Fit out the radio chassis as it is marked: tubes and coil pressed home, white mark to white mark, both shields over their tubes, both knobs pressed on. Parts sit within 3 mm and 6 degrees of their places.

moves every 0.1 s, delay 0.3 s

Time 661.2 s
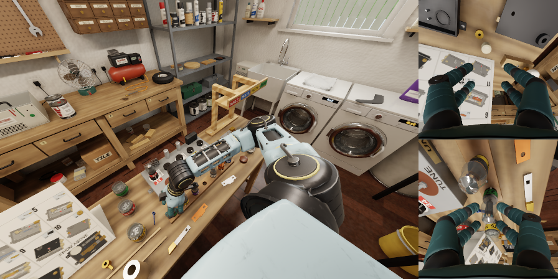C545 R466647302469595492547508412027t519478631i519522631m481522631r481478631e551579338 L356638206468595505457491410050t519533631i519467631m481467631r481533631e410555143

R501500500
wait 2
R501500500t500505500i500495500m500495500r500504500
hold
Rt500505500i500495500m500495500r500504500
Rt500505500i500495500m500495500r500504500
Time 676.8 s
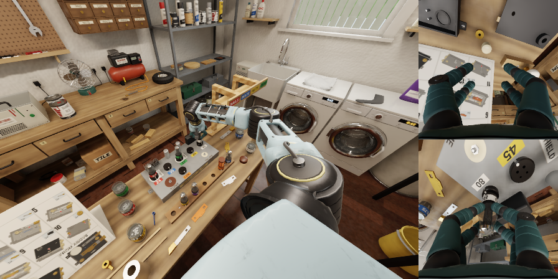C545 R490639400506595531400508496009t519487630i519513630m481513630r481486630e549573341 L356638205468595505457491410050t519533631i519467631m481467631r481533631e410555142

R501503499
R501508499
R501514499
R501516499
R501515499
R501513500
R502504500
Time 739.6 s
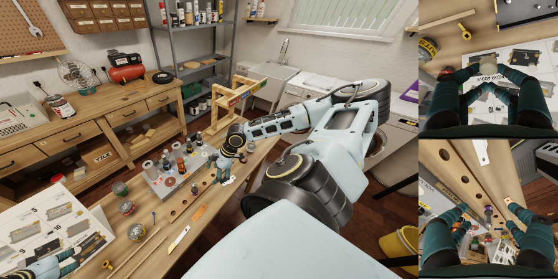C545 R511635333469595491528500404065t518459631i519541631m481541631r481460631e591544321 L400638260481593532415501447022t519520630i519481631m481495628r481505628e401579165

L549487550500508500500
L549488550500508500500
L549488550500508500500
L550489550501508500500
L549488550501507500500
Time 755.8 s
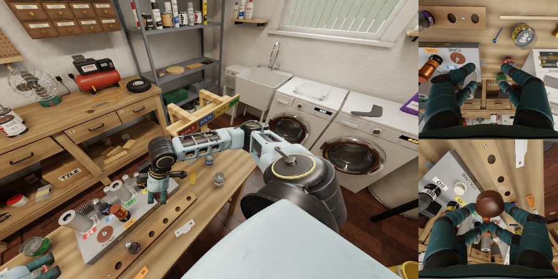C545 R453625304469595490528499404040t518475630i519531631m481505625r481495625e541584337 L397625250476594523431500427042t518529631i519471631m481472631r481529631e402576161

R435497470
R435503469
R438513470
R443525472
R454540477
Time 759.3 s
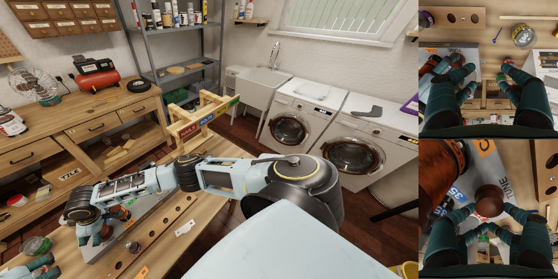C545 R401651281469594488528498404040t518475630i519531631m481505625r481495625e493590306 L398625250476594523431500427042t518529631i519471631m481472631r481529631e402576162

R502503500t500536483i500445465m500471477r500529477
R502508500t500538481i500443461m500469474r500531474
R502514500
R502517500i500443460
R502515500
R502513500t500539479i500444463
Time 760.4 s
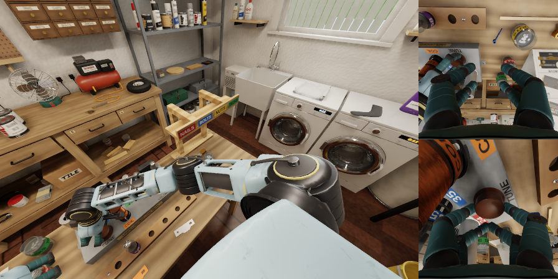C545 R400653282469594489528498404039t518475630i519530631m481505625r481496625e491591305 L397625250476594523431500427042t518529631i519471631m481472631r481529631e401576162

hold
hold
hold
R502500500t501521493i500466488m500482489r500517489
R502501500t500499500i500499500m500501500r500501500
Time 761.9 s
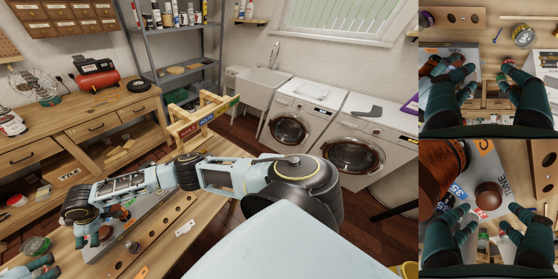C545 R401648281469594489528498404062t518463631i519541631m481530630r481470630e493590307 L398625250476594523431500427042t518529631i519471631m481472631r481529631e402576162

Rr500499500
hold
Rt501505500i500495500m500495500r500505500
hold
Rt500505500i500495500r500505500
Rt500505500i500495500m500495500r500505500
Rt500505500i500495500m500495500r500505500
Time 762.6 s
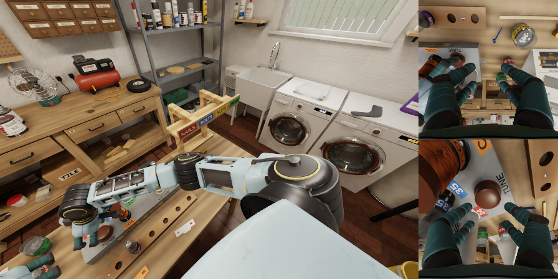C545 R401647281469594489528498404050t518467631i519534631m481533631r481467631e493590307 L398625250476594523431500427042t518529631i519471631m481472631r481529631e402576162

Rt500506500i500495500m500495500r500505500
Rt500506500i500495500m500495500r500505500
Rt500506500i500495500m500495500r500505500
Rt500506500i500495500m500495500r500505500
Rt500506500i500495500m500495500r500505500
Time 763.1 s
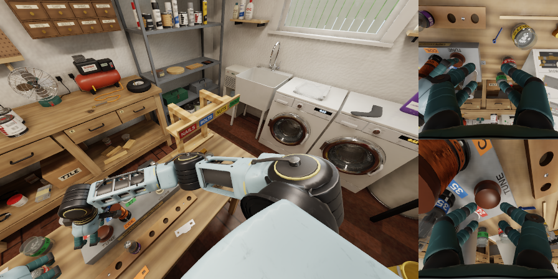C545 R401647281469594489528498404035t519475631i519527631m481526631r481474631e493590307 L398625250476594523431500427042t518529631i519471631m481472631r481529631e402576162

Rt500506500i500495500m500495500r500505500
Rt500506500i500495500m500495500r500505500
Rt500506500i500495500m500495500r500505500
Rt500506500i500495500m500495500r500505500
Rt500506500i500495500m500495500r500505500
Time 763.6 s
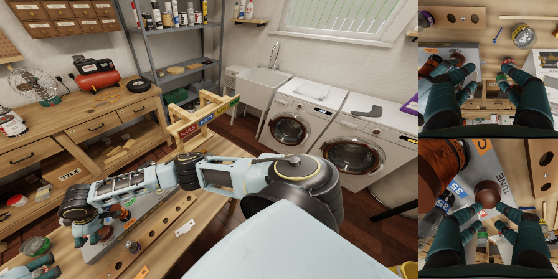C545 R401647281469594489528498404019t519484631i519520631m481519631r481481631e493590307 L398625250476594523431500427042t518529631i519471631m481472631r481529631e402576162

Rt500506500i500495500m500495500r500505500
Rt500505500i500495500m500495500r500505500
Ri500495500m500495500r500505500
R501501500i500495500m500495500r500505500
R501505500i500495500m500495500r500505500
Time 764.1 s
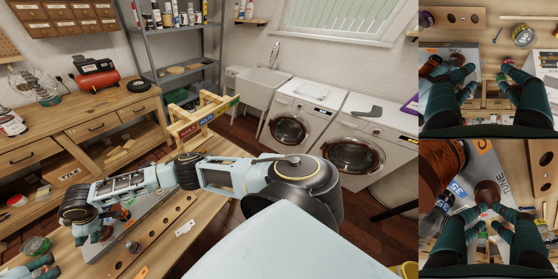C545 R401647281469594489528498404003t519493632i519513631m481512631r481488631e493590307 L398625250476594523431500427042t518529631i519471631m481472631r481529631e402576162

R501509500t500501499m500497500r500502499
R501512500t500505498i500494497m500495498r500506497
R501515500t500508496i500488494m500490495r500511494
R501519500t500512494i500483491m500485491r500516491
R501520501m500485492r500516492
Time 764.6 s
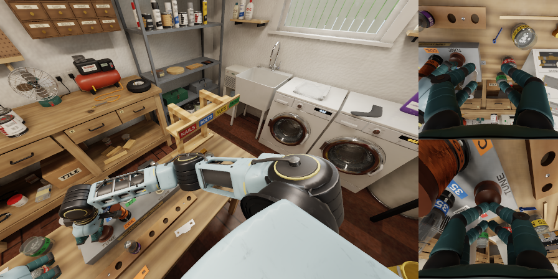C545 R401648281469594489528498404000t519495631i519508632m481507631r481493631e492590307 L398625250476594523431500427042t518529631i519471631m481472631r481529631e402576162

hold
R501513502m500486493r500515493
R501502501
R501494501e502497508
R501487501e502495509
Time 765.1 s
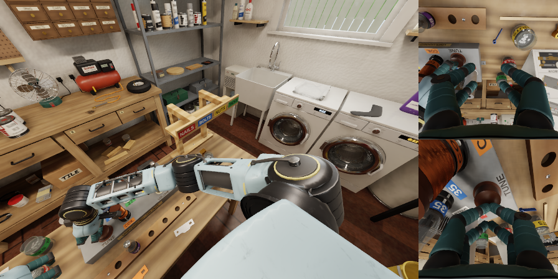C545 R400649281469594489529498404000t518497629i519508630m481505630r481495630e490590306 L397625250476594523431500427042t518529631i519471631m481472631r481529631e400577163

R502484501
Rt500509496i500485493m500487493r500513493
Ri500484492m500486492r500515492
R502497499t500510495
hold
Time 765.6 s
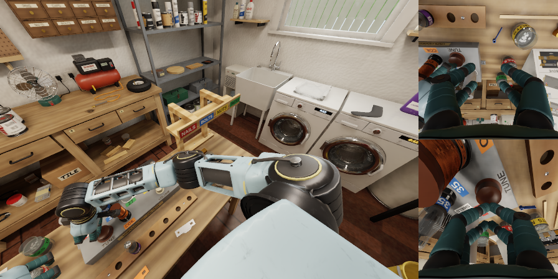C545 R401645281469594489528498404000t518497630i519508630m481506630r481495630e492588307 L398625250476594523431500427042t518529631i519471631m481472631r481529631e402576161

Rm500486493
hold
Rt500504498i500492497m500494497r500506497
R502493500t500499500i500497499m500499499r500501499
R502481500t500483503i500513502m500515502r500485502
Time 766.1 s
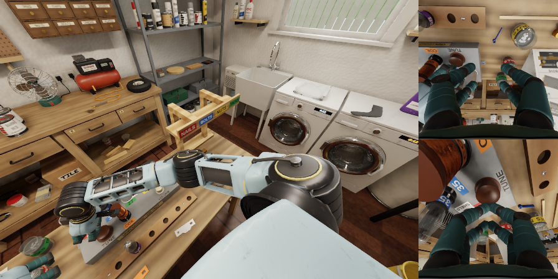C545 R401644281469594489528498404000t518497630i519508630m481506630r481495630e492588308 L398625250476594523431500427042t518529631i519471631m481472631r481529631e402576162

R502466500t500468502i500530501m500531502r500468502
R502451500t500464499i500535500m500535500r500464500
R501441500t500475498m500526499
R501437500i500513498
R502441500i500505499m500505499r500495499
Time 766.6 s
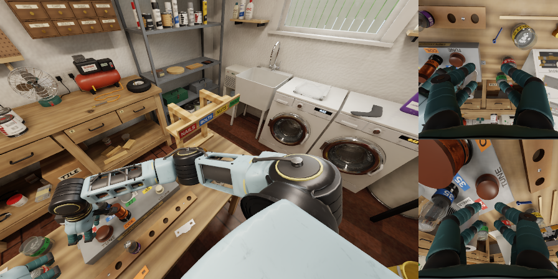C545 R401638281469594489528498404034t518474633i519525633m481524633r481476633e492586309 L398625250476594523431500427042t518529631i519471631m481472631r481529631e402576162

R502450500t500499500i500501500
R502464499t500501500
Rt500501500
hold
hold
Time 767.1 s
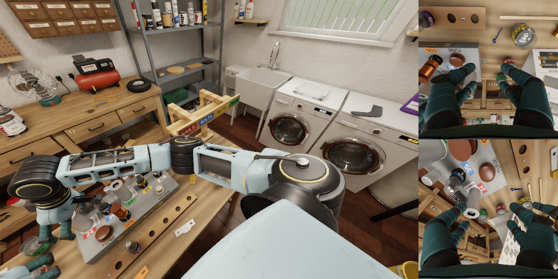C545 R401615281469594489528498404071t518456631i519543631m481543631r481457631e490578313 L398625250476594523431500427042t518529631i519471631m481472631r481529631e402576162

hold
hold
hold
hold
hold
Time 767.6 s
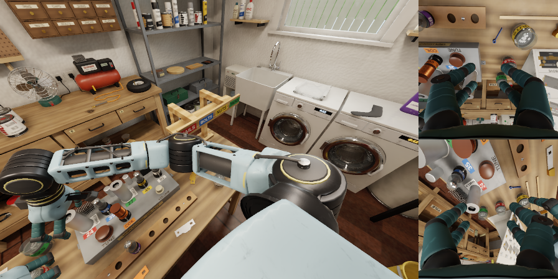C545 R401612280469594489528498404070t518457631i519543631m481543631r481457631e489576313 L398625250476594523431500427042t518529631i519471631m481472631r481529631e402576162

hold
hold
hold
hold
hold
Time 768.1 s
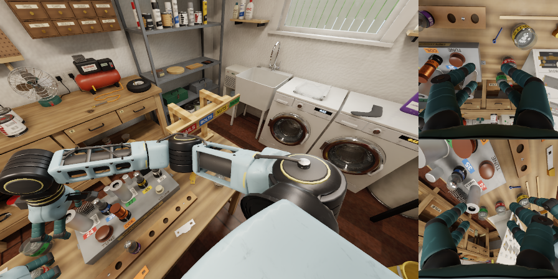C545 R401612280469594489528498404070t518457631i519543631m481543631r481457631e489576313 L398625250476594523431500427042t518529631i519471631m481472631r481529631e402576162

done
